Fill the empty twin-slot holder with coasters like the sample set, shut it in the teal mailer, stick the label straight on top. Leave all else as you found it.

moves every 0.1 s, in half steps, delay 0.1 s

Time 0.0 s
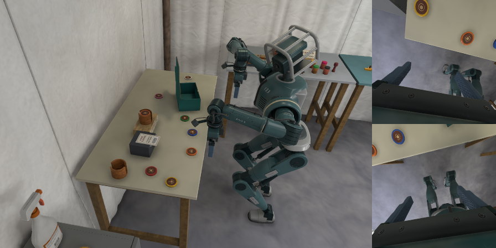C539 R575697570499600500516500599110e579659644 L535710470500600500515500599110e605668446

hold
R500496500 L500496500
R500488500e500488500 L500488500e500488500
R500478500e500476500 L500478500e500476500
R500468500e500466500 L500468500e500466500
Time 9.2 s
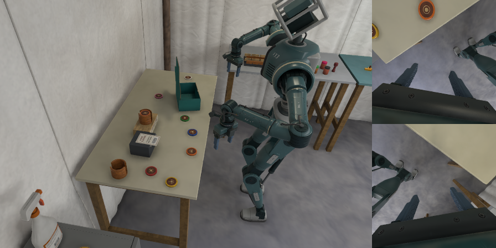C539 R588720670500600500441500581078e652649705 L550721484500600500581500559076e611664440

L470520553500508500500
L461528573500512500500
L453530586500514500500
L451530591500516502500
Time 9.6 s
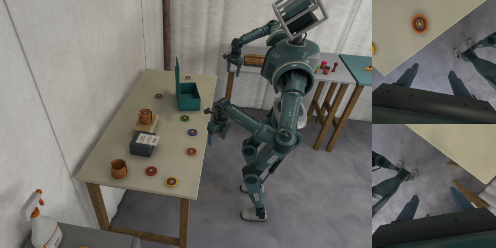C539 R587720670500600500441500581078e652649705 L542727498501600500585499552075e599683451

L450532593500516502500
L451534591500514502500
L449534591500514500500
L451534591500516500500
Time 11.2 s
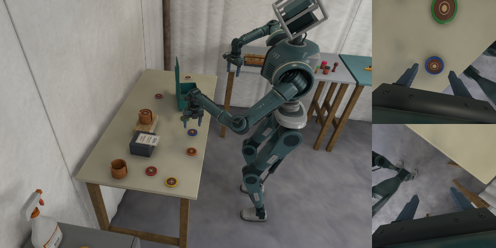C539 R587721670500600500441500581078e652649705 L516746547500600500597500526075e570698496

L507538495
L503548495
L500542498
L500530500500500500479
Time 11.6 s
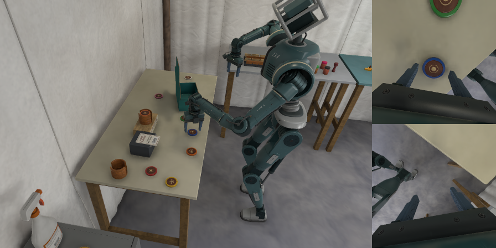C539 R587720670500600500441500581078e652649705 L517755546499600500597501526075e572701495

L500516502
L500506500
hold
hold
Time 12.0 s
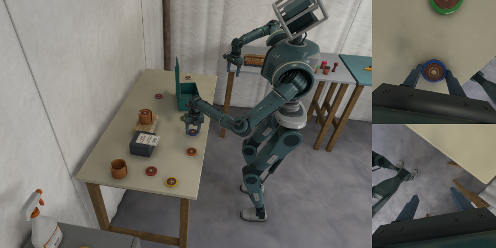C539 R587720670500600500441500581078e652649705 L517757546500600500597500526058e572701496

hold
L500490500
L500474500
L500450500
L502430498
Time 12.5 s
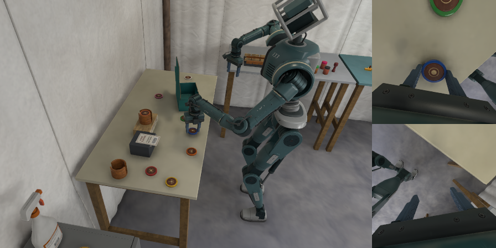C539 R587721670500600500441500581078e652649705 L517751546499600500597501526058e572700495

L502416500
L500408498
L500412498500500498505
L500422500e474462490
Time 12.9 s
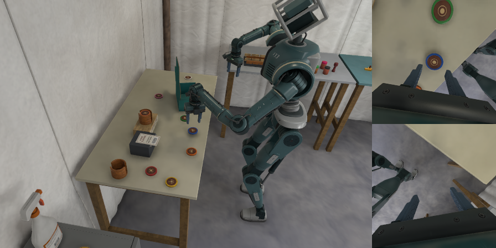C539 R587720670500600500441500581078e652649705 L517733545500600500597501526054e568695493

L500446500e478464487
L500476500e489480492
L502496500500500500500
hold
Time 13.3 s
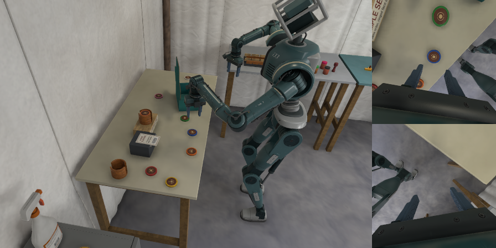C539 R587721670500600500441500581078e652649705 L517726546500600500597500526054e565690492

hold
L500510500500500500522
L500526500
L498548500
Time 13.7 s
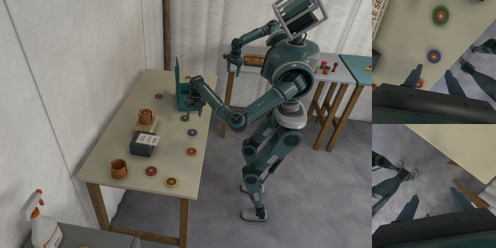C539 R587720670500600500441500581078e652649705 L517728545499600500597501526065e565691492

L498568500
L498576502
L500574500
L500554500502500500500
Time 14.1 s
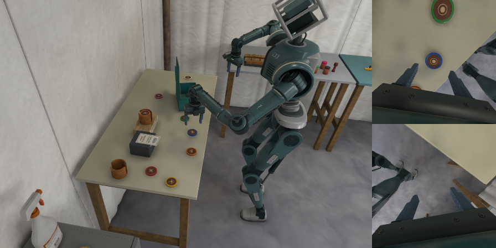C539 R587720670500600500441500581078e652649705 L517743545500600500597500526076e568695492

L500534500
L500516500500500500500
hold
hold
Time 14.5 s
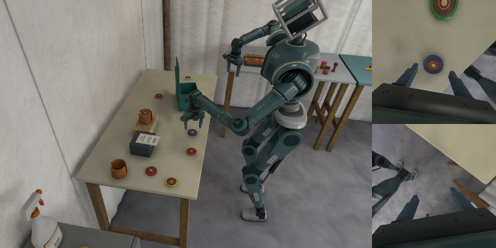C539 R587720670500600500441500581078e652649705 L517748545500600500597500526076e570697493

hold
L498508500
L498518500
L498532500
L498538500
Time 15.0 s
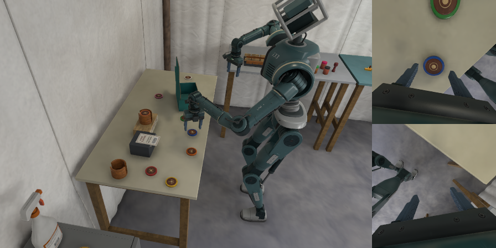C539 R587720670500600500441500581078e652649705 L516751545500600500597500526076e570698493

L498534500
L500522502500500500478
L500512500
hold
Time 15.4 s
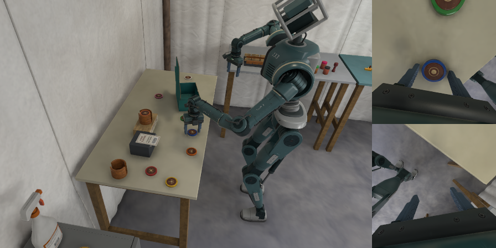C539 R587720670500600500441500581078e652649705 L516757545500600500597500526062e571699495

L500502500
hold
hold
L500490500
L500474500
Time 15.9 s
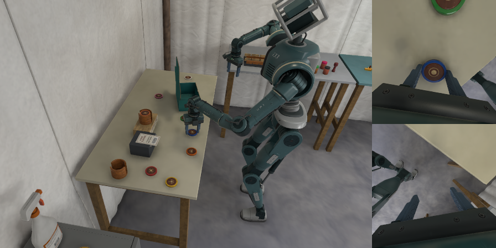C539 R587721670500600500441500581078e652649705 L516756546500600500597500526057e571699495

L500448498
L500428498
L500416498
L500410500
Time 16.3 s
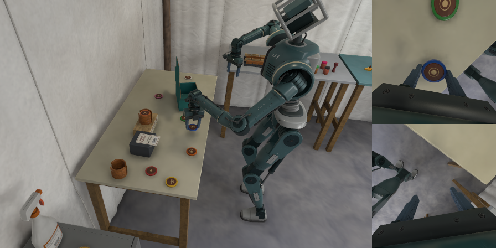C539 R587720670500600500441500581078e652649705 L516742545500600500597500526057e568695493

L502412500
L502422498e476464492
L500442500e478462489
L500464500e485472492
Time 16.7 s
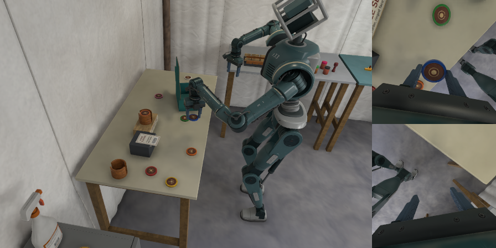C539 R587720670500600500441500581078e652649705 L516726545500600500597500526057e564688491

L500484500
L500494500
hold
hold
hold
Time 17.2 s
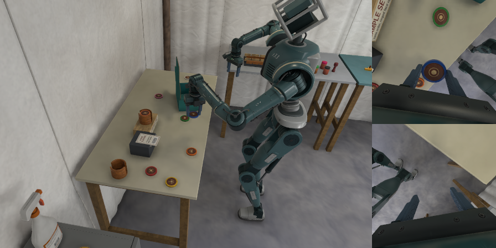C539 R587720670500600500441500581078e652649705 L516724545500600500597500526057e563687490

B506502500
B516506499
B527510499
B538514499
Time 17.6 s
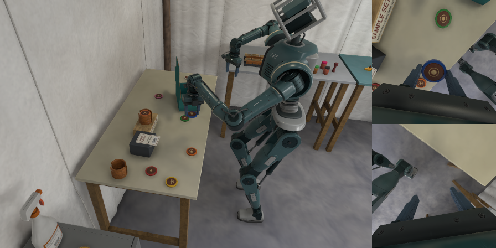C539 R582720669500600500441500581078e646649704 L510723545500600500597500526057e557687489

B547518499
B554521498
B558522498
B562523498
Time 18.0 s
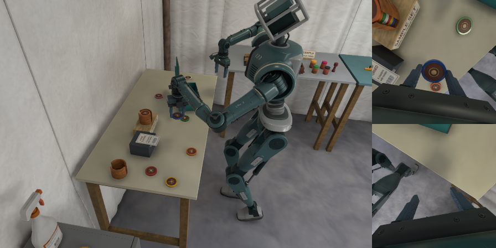C539 R559720664500600500442500581078e624649699 L487724540500600500597500525057e533687485

B562523498
B560523498
B556521498
B551519498
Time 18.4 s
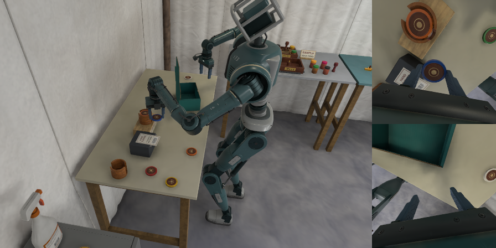C539 R532720659500600500442500582078e597649693 L459724535500600500597500525057e505687480

B543516499
B533513499
B523508499
B512504499
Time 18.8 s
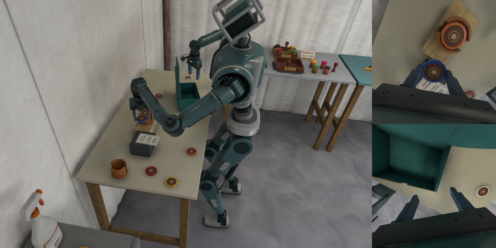C539 R516720656500600500442500582078e582649690 L443724533500600500597500524057e489687477

hold
hold
hold
hold
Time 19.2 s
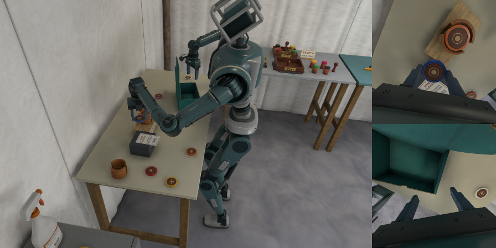C539 R516720656500600500442500582078e581649690 L443723533500600500597500524057e488687477

hold
hold
L500500498
L496502487500502500500e500490486
L493506469500504500500e501480469
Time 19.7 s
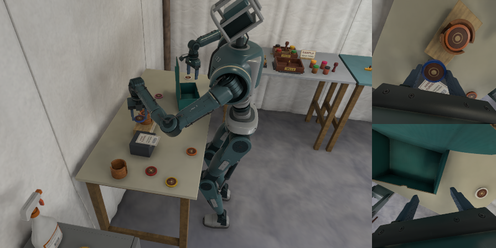C539 R516720656500600500442500582078e581649690 L442724533500600500597500524057e488686476

L486510444500506500500e508480454
L478514421500508500500
L474516407500510500500
L473516403500510500500
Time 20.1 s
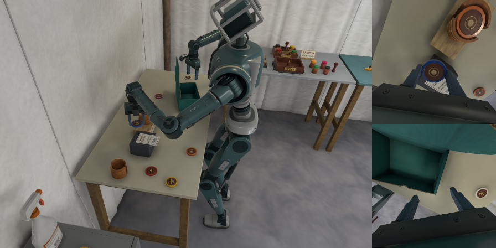C539 R516721656500600500442500582078e581649690 L439726519500600500598500519057e491683466

L473516401498510500500
L473518401498510500500
L473518401498510500500
L473518401500510500500
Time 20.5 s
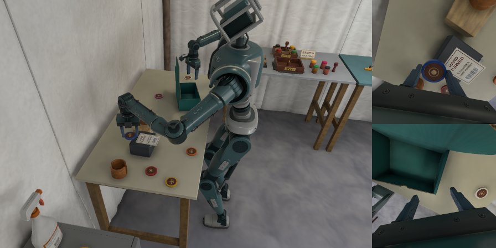C539 R516720656500600500442500582078e581649690 L433730498500600500599500512057e496680457

L473516401500510500500
L473516401498510500500
L473516405498510500500
L475516413498508500500
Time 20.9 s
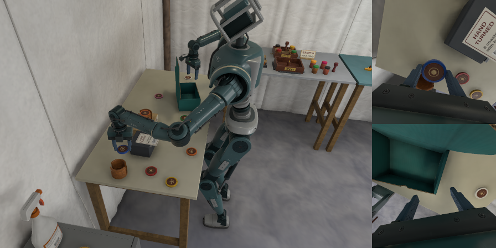C539 R516720656500600500442500582078e581649690 L428733477500600500600500505057e498678452

L482512432498506500500
L489506457
L495502481500502500500
L499500494500502500500
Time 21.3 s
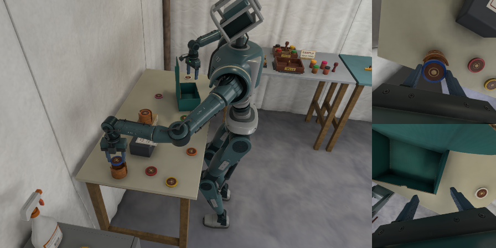C539 R516720656500600500442500582078e581649690 L424735464500600500600500501057e498677452

L500500500
hold
L500502500
L505506505500498500500
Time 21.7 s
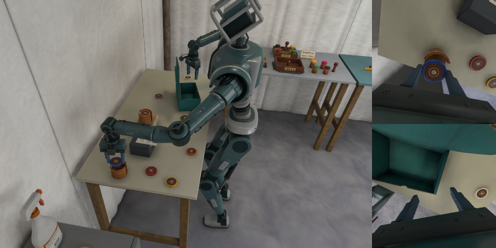C539 R516720656500600500442500582078e581649690 L424735464500600500600500500057e498677452

L509512507500496500500
L509522505500496502500
L502530502
L500542502
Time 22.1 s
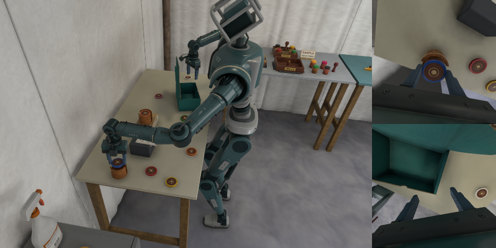C539 R516720656500600500442500582078e581649690 L426740465499600500600501502057e499679452

L500550502
L500552500
L500552500
L500542500500500500500
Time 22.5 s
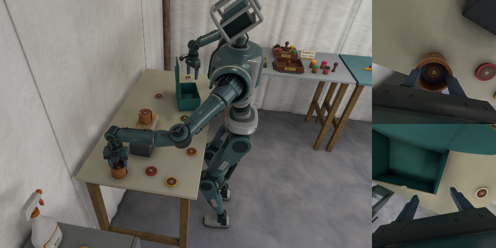C539 R516720656500600500442500582078e581649690 L426750465500600500600500502057e499682455

L500530500500500500514
L500516500
L500508500
hold
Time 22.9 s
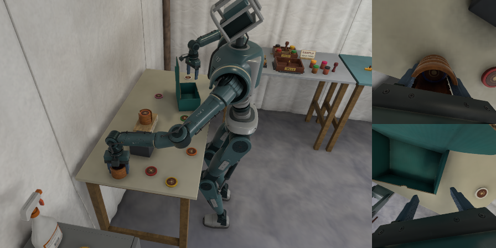C539 R516720656500600500442500582078e581649690 L426755465500600500600500502071e498684456

hold
L500486500
L500464500
L500430500
L504406499
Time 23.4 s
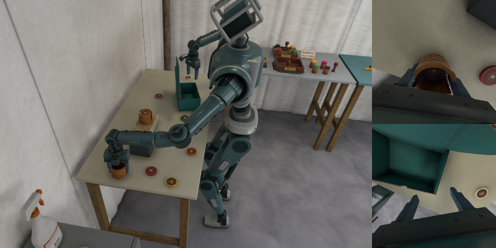C539 R516721656500600500442500582078e581649690 L426749465500600500600500502071e499681454

L517398495
L537410492500500500504
L571456486
L596502479
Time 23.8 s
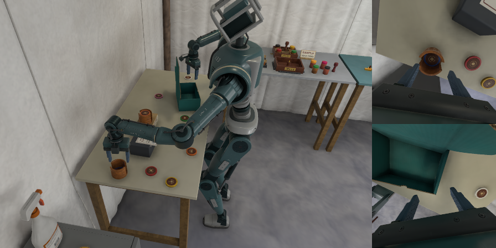C539 R516721656500600500442500582078e581649690 L431730464499600500600501502075e506675443

L608528477502500498500
L608534479
L608538481
L610536481
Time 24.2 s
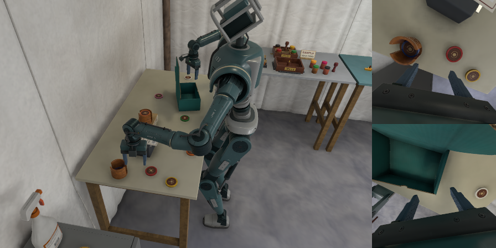C539 R516720656500600500442500582078e581649690 L453735459499600499600501502075e524667430

L610536479502500498500
L606534480
L606534480502500498500
L599530483
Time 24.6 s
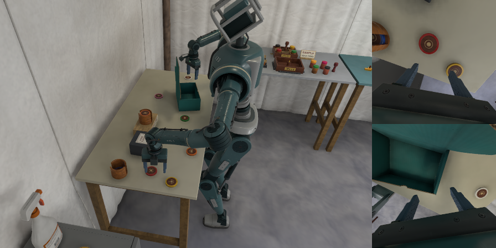C539 R516720656500600500442500582078e581649690 L476742455499600499600501502075e535649424

L577524487502500500500
L549516491
L524508496
hold
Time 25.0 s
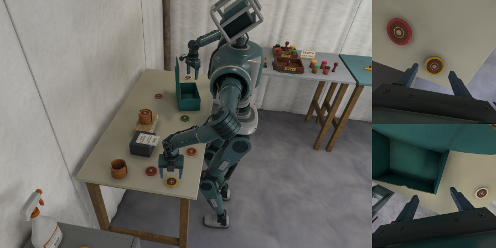C539 R516720656500600500442500582078e581649690 L491747452499600500600501502075e537640424

L500500500
hold
hold
L498508500
L496518499
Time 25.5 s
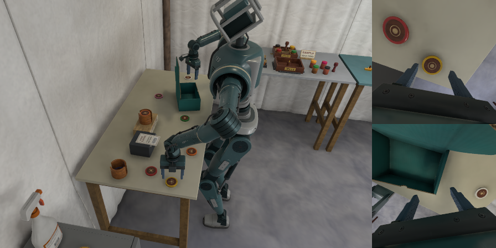C539 R516720656500600500442500582078e581649690 L491747452499600500600501502075e537641424

L496530499502500498500
L496538499
L496532499
L496522499500500500478
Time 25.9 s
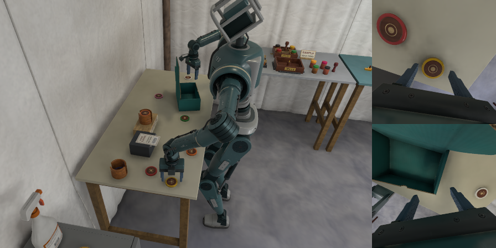C539 R516720656500600500442500582078e581649690 L490754452501600501600499502075e536648424

hold
L498504500
hold
L500502500
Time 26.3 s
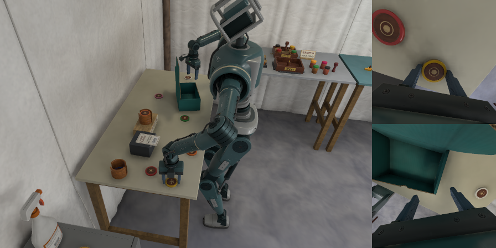C539 R516720656500600500442500582078e581649690 L489756452501600501600499502058e536649424

hold
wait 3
L500484500
L498464500
L488432500
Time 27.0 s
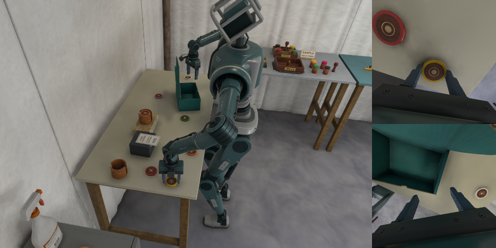C539 R516720656500600500442500582078e581649690 L489752452501600501600499503057e536646424

L474412502
L447420509
L418442516498500500500
L398470520
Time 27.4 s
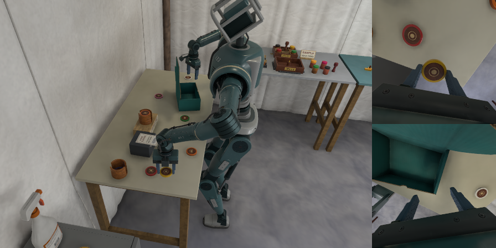C539 R516720656500600500442500582078e581649690 L478736454501600500600499502057e536644424

L388488520e452616516
L386498520
L386498522
L386498522498500502500
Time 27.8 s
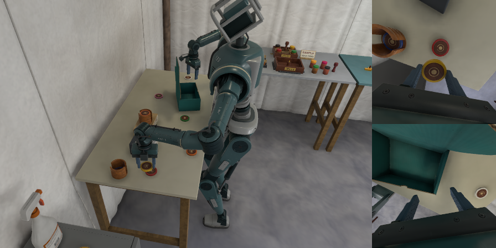C539 R516720656500600500442500582078e581649690 L455734458501600501600499503057e523668431

L388498521
L390498523
L396498520496500501500
L419498514
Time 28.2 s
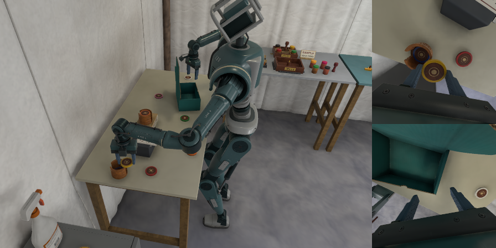C539 R516720656500600500442500582078e581649690 L432734463501600501600499502057e504678447

L447500509
L474502502
hold
hold
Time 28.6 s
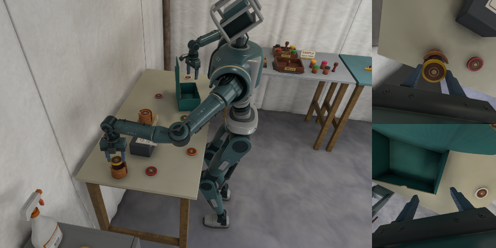C539 R516720656500600500442500582078e581649690 L425734465501600500600499502057e498678453

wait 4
L502500498
hold
L500500500
hold
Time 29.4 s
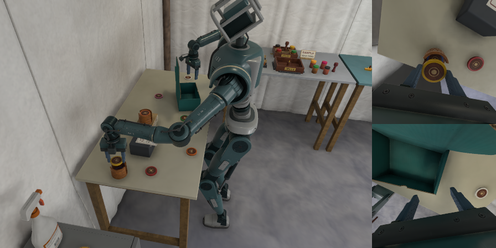C539 R516720656500600500442500582078e581649690 L425734464501600500600499502057e498678452

L500502500
L502508502500498502500
L505518505500496502500
L503530506
L500540502
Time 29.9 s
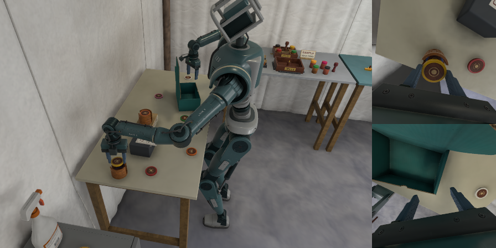C539 R516720656500600500442500582078e581649690 L426738465500600500600500504057e499680452

L500552500
L500556500
L500550502
L500538502500500500514
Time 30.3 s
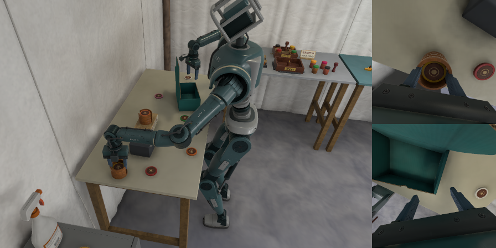C539 R516720656500600500442500582078e581649690 L426749465500600500600500504057e499684455

L500520500
L500508498
hold
hold
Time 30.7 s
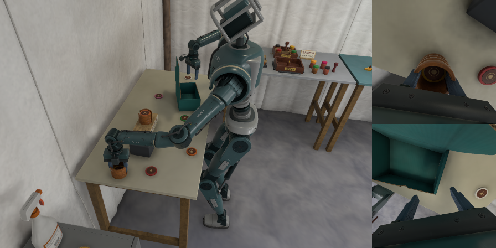C539 R516720656500600500442500582078e581649690 L426752465500600500600500504066e499685456

hold
hold
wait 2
L500484500
L500462500
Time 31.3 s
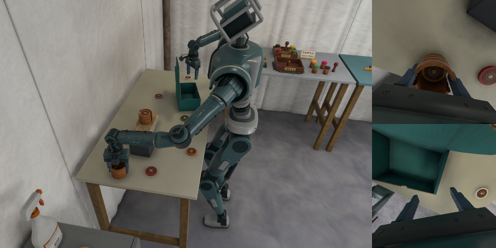C539 R516720656500600500442500582078e581649690 L426751465500600500600500504071e499684456

L500432500
L504412499
L527410501
L554428505500498500504e541472444
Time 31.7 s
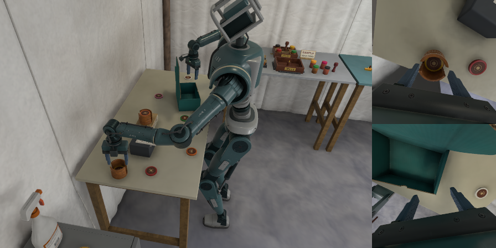C539 R516721656500600500442500582078e581649690 L428734465500600500600500504071e501679450

L582472506e562478434
L601514509
L608534512
L605538510
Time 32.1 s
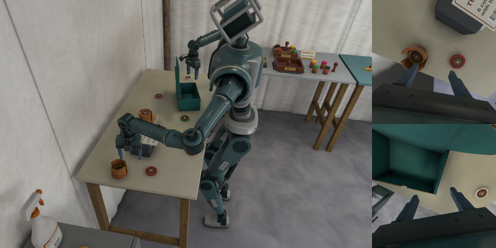C539 R516720656500600500442500582078e581649690 L447733467499600499600501505075e515675437

L599546509504500499500
L583554510
L550552508
L519542503
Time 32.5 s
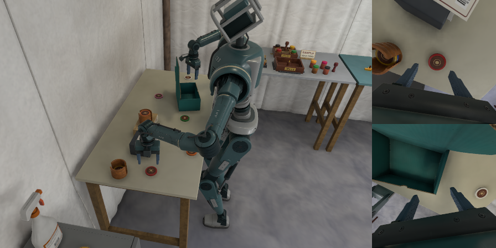C539 R516720656500600500442500582078e581649690 L463743469499600500600501505075e526670430

L504524501
hold
hold
hold
hold
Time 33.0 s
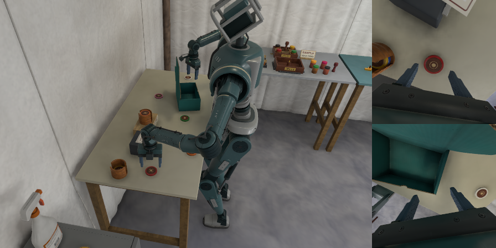C539 R516720656500600500442500582078e581649690 L464746469499600500600501505075e526671431

hold
hold
L498498500
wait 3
L500510500
L500522500
